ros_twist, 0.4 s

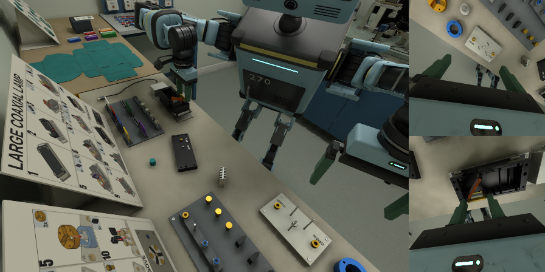R 386 -256 922, -1 -1 -100, -39 -92 1, 46. L 618 273 1049, 0 0 -100, 0 -100 0, 110. Base. Camera 912 133 1349, -63 -34 -70, -52 85 6

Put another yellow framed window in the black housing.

right_twist: {linear: {x: 0.010, y: -0.002, z: 0.071}, angular: {x: 0.00, y: 0.00, z: 0.00}}
right_gripper: {position: 0.046}
left_twist: {linear: {x: 0.000, y: 0.000, z: 0.000}, angular: {x: 0.00, y: 0.00, z: 0.00}}
left_gripper: {position: 0.110}
cmd_vel: {linear: {x: 0.000, y: 0.000}, angular: {z: 0.000}}
